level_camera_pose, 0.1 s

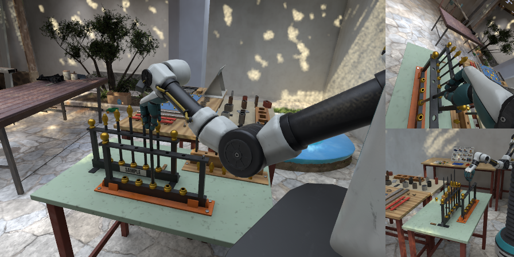R -135 283 711, -2 100 5, -71 -5 70, 3, tips 14 38 124, 21 56 126, 4 54 125, -12 49 122, -28 52 109. Base. Camera 585, 1 38 93, 100 -4 0
R466571428498600505429495570003t500500500i500500500m500500500r500500500l500500500 B500500500

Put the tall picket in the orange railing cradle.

R466572428498600505429495570000t502511496i499489496m500497499
